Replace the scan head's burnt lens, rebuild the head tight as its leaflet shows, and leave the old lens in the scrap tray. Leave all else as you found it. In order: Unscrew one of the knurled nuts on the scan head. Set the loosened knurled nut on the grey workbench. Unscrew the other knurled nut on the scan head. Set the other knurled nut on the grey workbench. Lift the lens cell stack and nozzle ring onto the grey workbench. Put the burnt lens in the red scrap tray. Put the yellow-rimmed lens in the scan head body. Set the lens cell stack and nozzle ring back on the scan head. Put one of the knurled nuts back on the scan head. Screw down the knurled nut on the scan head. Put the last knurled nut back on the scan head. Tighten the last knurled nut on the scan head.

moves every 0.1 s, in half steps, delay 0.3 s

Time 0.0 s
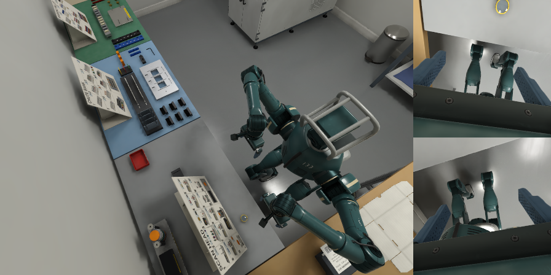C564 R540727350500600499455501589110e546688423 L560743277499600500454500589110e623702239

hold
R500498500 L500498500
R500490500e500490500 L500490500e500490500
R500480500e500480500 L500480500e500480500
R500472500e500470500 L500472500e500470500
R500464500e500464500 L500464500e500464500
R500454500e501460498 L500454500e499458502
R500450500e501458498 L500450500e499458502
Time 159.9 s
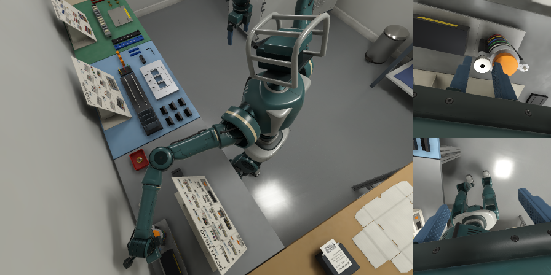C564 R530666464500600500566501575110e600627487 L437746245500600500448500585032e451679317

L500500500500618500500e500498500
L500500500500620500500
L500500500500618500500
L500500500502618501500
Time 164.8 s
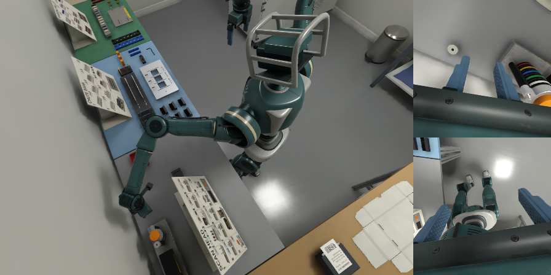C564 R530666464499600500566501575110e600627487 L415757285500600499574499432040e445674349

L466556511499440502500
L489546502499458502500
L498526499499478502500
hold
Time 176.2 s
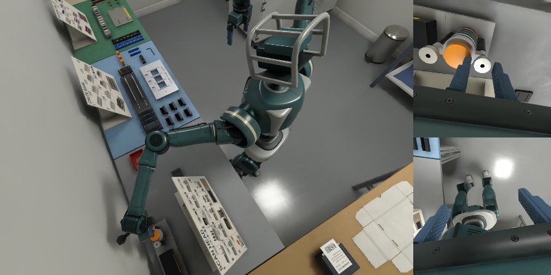C564 R530666464500600500566501575110e600627487 L427746263500600500468500595034e446678334

L500500500500618500500
L499500502500620500500
L501500503500618500495
L501500503500618500500
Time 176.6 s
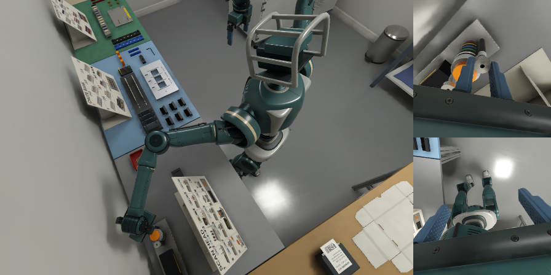C564 R530666464500600500566501575110e600627487 L427746262500600500553500585024e446677333

L501500503500618500500
L501500503500620500500
L501500503502620501500
L503500503502618501500
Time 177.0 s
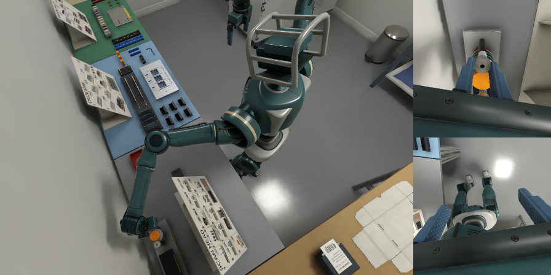C564 R529666464500600500566501575110e600627487 L427746262500600500599500512024e447675333

L504500501500618500500
L504500501501620498500
L504500501501620498500
L504500501501618498500
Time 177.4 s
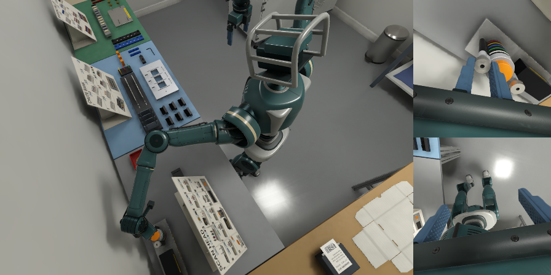C564 R529666464500600500566501575110e600627487 L427746262500600499571500430024e447671332

L504500500502618501500
L504500500502618501500
L504500500501618498500
L504500500501620498500
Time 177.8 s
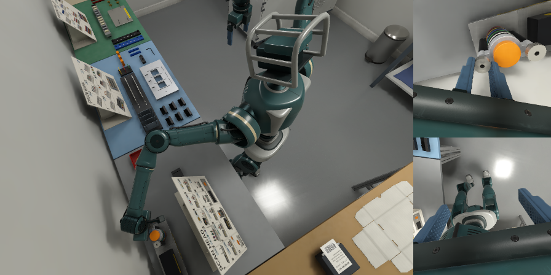C564 R530666464500600500566501575110e600627487 L427746262500600499489499401024e448668331

L503500499500620500500
L503500499500610500500
L503500497500568500500
L503500497500524500500
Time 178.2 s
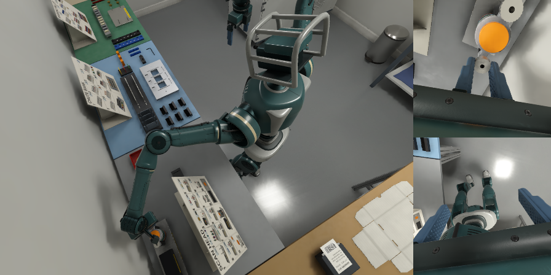C564 R530666464500600500566501575110e600627487 L427746262500600500415500447024e450663328

hold
hold
L501500498500450500510
L501500498498400499500
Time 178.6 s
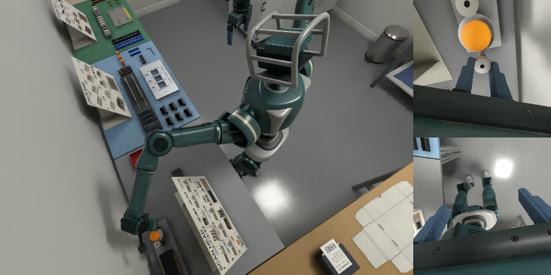C564 R530666464500600500566501575110e600627487 L427746262500600500400500497024e452660326

L501500498498382499500
L500500500500380500500e488526515
L499500502500380500500
L499500502500382500500
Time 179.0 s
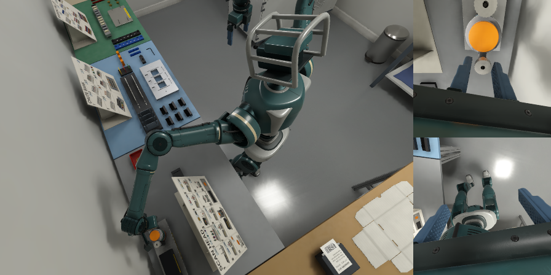C564 R530666464499600500566501575110e600627487 L427746262500600500408500462034e451662327

L500500500500382500500
L501500498500382500500
L498500499500382500500
L500500500500382500500
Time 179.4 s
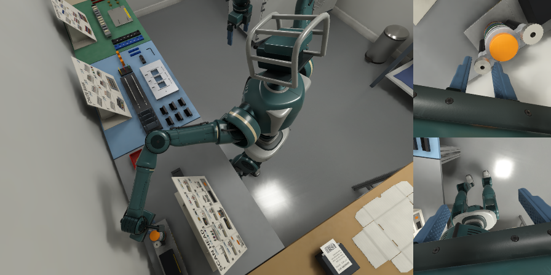C564 R530666464500600500566501575110e600627487 L427746262500600500473500404034e449667330

L500500500500380500500
L500500500498380499500
L499500502498382499500
L499500502500382500500
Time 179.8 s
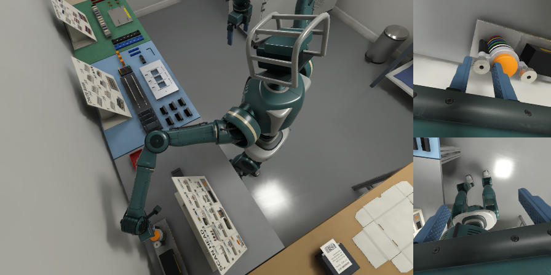C564 R530666464499600500566501575110e600627487 L427746262500600500558500418034e448671331

L500500500500380500500
L501500498500382500500
L500500500500382500500
L500500500500380500500
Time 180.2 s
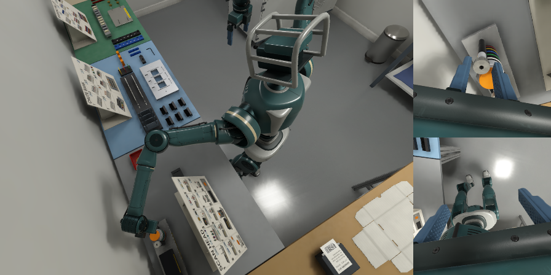C564 R530666464500600500566501575110e600627487 L427746263500600500600500494034e447674333

L500500500500382500500
L502500501500382500500
L500500500500382500500
L500500500500380500500
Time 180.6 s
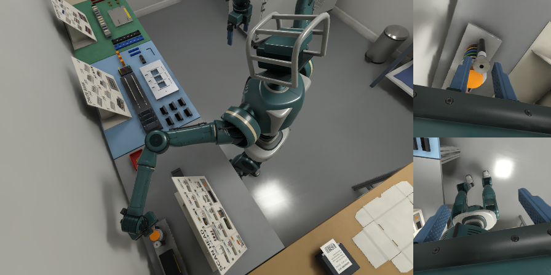C564 R530666464500600500566501575110e600627487 L427746262500600500567500575034e446676334

L500500500500380500500
L500500500500398500485
L500502500500480500500
L500502500500570500500
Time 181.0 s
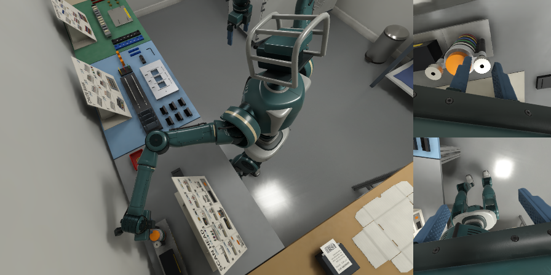C564 R530666464500600500566501575110e600627487 L427746262500600499483501599034e446679334

L500500500502612501500
L500500500502618501500
L500500500500620500500
L500500500500620500500e501496498
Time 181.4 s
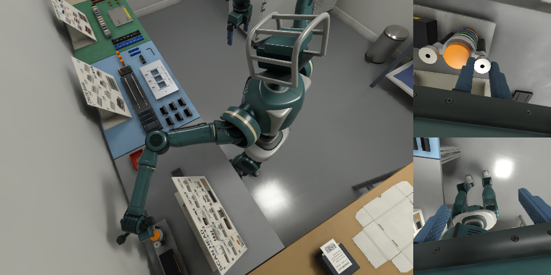C564 R530666464499600500566501575110e600627487 L427746263500600499467501594024e446679335

L499500502500620500500
L499500502500618500500
L499500502500618500500
L501500503500620500500
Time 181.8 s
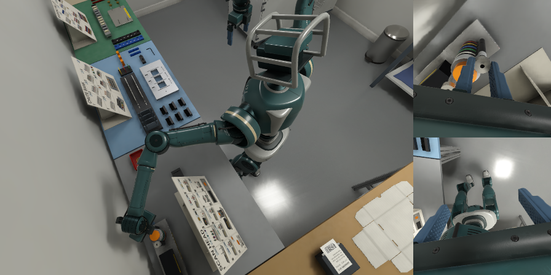C564 R530666464500600500566501575110e600627487 L427747262500600500554500584024e446677334

L501500503500620500500
L501500503502618501500
L501500503503618499500
L501500503500620500500
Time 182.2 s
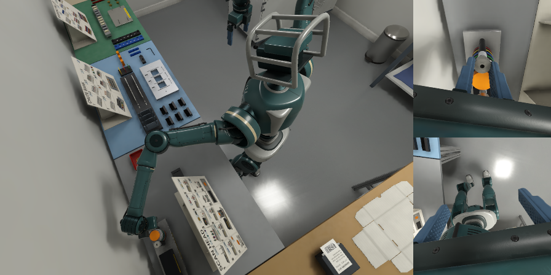C564 R530666464500600500566501575110e600627487 L427747262500600499599500511024e447675333

L501500503500620500500
L501500503501618498500
L503500503501618498500
L502500501502620501500
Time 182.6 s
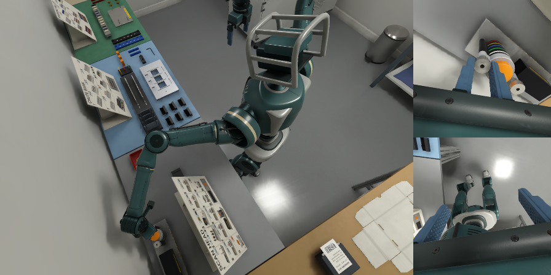C564 R530666464500600500566501575110e600627487 L427746262500600499571500429024e447671332

L502500501502620501500e505486491
L502500501500618500500
L502500501501618498500
L502502501501620498500
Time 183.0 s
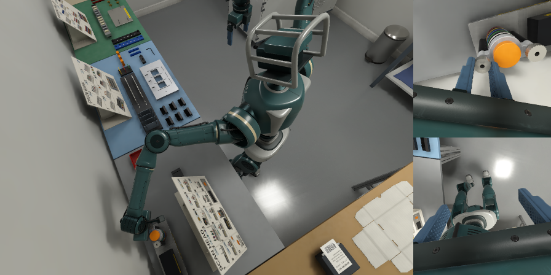C564 R530666464500600500566501575110e600627487 L427746262500600500489499401024e449667330

L502502501502620501500
L500502500502610501500
L500502500500570500500
hold
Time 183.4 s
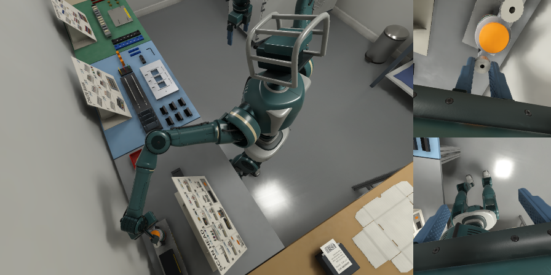C564 R530666464500600500566501575110e600627487 L427746262500600499416500446024e450664329

L500500500500504500500
hold
hold
L500500500500448500510
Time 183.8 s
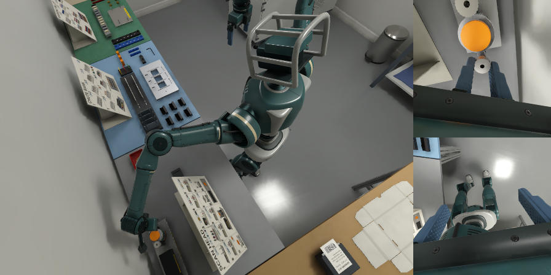C564 R530666464499600500566501575110e600627487 L427746262500600500400500497024e452661327

L500500500500400500500
L501500498501384498500
L501500498501382498500
L503500499498380499500
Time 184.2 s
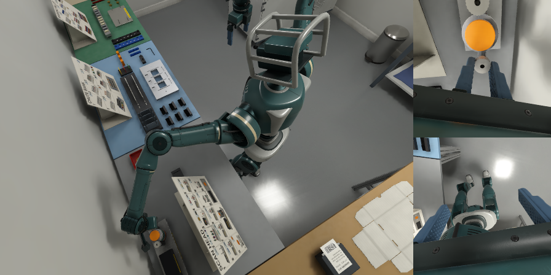C564 R530666464500600500566501575110e600627487 L427746262500600500404500472024e451662327

L503502499498380499500
L500500500500382500500
L500500500500382500500
L499500502500382500500
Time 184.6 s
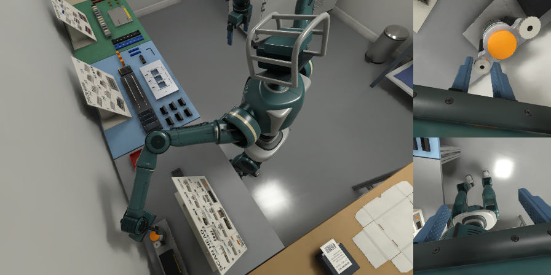C564 R530666464499600500566501575110e600627487 L427747262500600500462500407034e449666330

L500500500500382500500
L500500500500382500500
L500500500500380500500
L500500500501380498500
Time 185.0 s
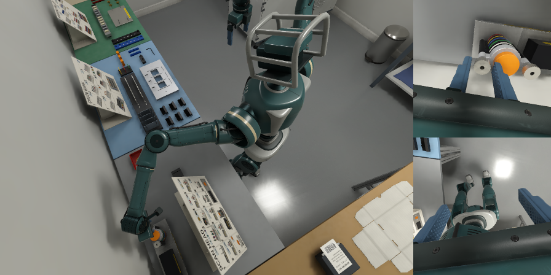C564 R530666464499600500566501575110e600627487 L427747262500600500548500412034e448670331

L500500500501382498500
L500500500498382499500
L500500500498380499500
L500500500500380500500
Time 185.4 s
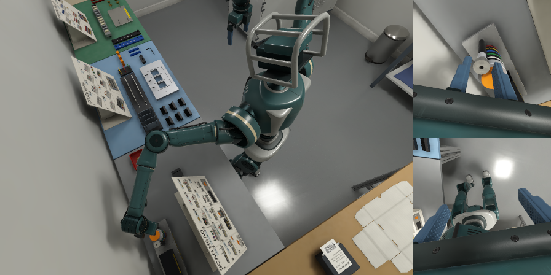C564 R530666464499600500566501575110e600627487 L427747262500600500599500483034e447673333

L500500500500382500500
L500500500500382500500
L500500500500380500500
L500500500500382500500
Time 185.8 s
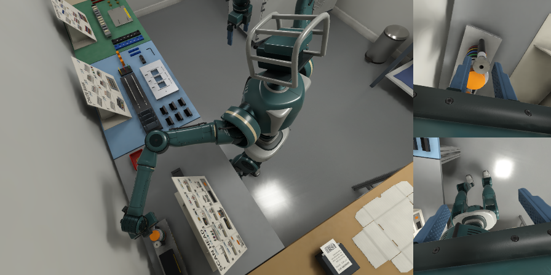C564 R530666464500600500566501575110e600627487 L427747262500600500575500567034e446676334

L500500500500382500500
L502500501500382500500
L502502501500398500485
L501502498500480500500
